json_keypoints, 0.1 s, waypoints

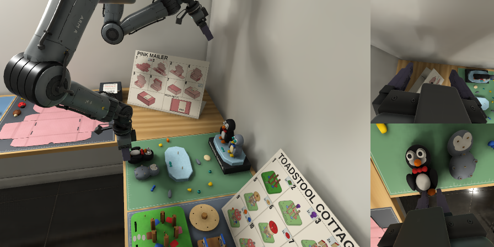R 9 -185 825, 0 0 -100, 12 -99 0, 23. L 410 252 1180, 56 0 -83, 0 -100 0, 94. Base. Camera 107 -920 1514, 15 79 -59, 99 -15 5
{"right": {"points": [8.5, -184.7, 944.9, 6.1, -163.2, 824.9, 11.4, -206.1, 824.8]}, "left": {"points": [342.3, 251.6, 1279.1, 409.8, 194.8, 1179.8, 409.6, 308.8, 1179.8]}, "base": [0.0, 0.0, 0.000]}

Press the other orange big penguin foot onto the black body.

{"right": {"points": [8.9, -184.4, 948.8, 6.1, -163.2, 828.8, 11.5, -206.1, 828.9]}, "left": {"points": [342.2, 251.5, 1279.8, 409.7, 194.7, 1180.5, 409.5, 308.7, 1180.5]}, "base": [0.3, -0.1, -0.001]}
